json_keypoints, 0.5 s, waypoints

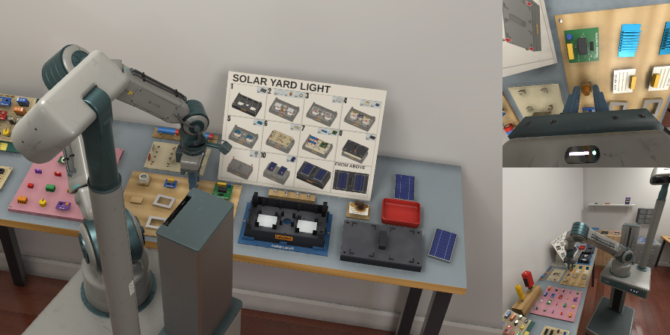R 133 -442 29, 0 0 -100, -32 95 0, 24. Base. Camera -643 791 1453, 32 -65 -69, -88 -47 3
{"arm": {"points": [132.6, -441.8, 148.9, 140.1, -462.6, 28.9, 126.2, -420.7, 28.9]}, "base": [0.0, 0.0, 0.000]}

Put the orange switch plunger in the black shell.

{"arm": {"points": [132.7, -441.9, 154.1, 137.6, -455.2, 34.1, 128.9, -428.4, 34.1]}}
